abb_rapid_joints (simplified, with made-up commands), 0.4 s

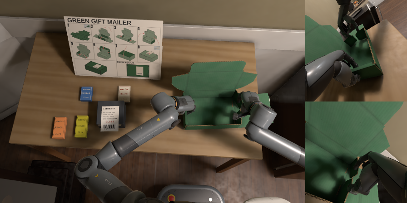R joints 25 53 -48 124 20 -78 67, 524 -153 86, -1 0 -100, 100 -4 -2, 32, tips 17 9 123, 26 71 123, 6 44 75, -13 40 67. L joints 29 54 -47 116 65 -53 -14, 505 87 53, 3 -2 -100, -39 92 -3, 0, tips 14 -35 122, 24 -54 122, 6 -46 61, -14 -43 56. Torso joints 662. Base. Camera 124 204 1213, 35 2 -94, 3 -100 -2
T_ROB_R: MoveAbsJ [24.9,52.8,-48.0,123.8,20.4,-78.2,67.2], v10, fine, tool0;
T_ROB_R: g_MoveTo 31.7;
T_ROB_R: Set_thumb [17.5,9.5,122.8];
T_ROB_R: Set_index [25.8,71.4,123.5];
T_ROB_R: Set_middle [5.6,44.0,75.0];
T_ROB_R: Set_ring [-13.1,40.3,66.9];
T_ROB_L: MoveAbsJ [29.4,54.0,-47.0,116.2,65.1,-52.9,-13.5], v10, fine, tool0;
T_ROB_L: g_MoveTo 0.0;
T_ROB_L: Set_thumb [14.2,-35.4,122.1];
T_ROB_L: Set_index [24.2,-54.5,121.5];
T_ROB_L: Set_middle [5.6,-46.0,61.1];
T_ROB_L: Set_ring [-13.6,-42.6,55.5];
Set_torso [661.8];
Set_base [0.0,0.0,0.0];

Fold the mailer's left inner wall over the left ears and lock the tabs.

T_ROB_R: MoveAbsJ [24.8,52.5,-48.5,122.9,19.7,-77.5,67.3], v20, fine, tool0;
T_ROB_R: g_MoveTo 36.1;
T_ROB_R: Set_thumb [18.2,4.8,123.2];
T_ROB_R: Set_index [25.5,71.5,123.4];
T_ROB_R: Set_middle [5.6,44.0,75.1];
T_ROB_R: Set_ring [-13.1,40.4,67.0];
T_ROB_L: MoveAbsJ [29.5,52.8,-48.2,113.4,66.4,-53.0,-14.8], v30, fine, tool0;
T_ROB_L: g_MoveTo 2.2;
T_ROB_L: Set_thumb [13.7,-32.9,122.5];
T_ROB_L: Set_index [24.3,-58.2,122.2];
T_ROB_L: Set_middle [5.6,-45.9,62.3];
T_ROB_L: Set_ring [-13.4,-42.4,56.7];
Set_torso [660.4];
